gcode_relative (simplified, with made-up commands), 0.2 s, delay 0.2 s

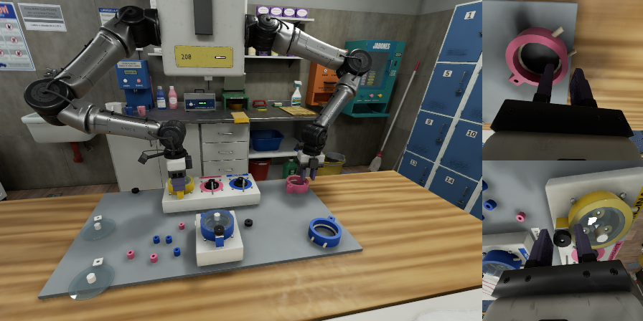R 331 -113 117, 0 1 -100, -100 -8 0, 36. L 261 390 67, 0 0 -100, 16 99 0, 29. Base. Camera 1000 -37 504, -89 18 -42, 19 98 2

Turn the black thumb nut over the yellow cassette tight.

T1 G91 G1 X0.2 Y0.5 Z0.0 A0.0 B0.0 C23.5 S36.0
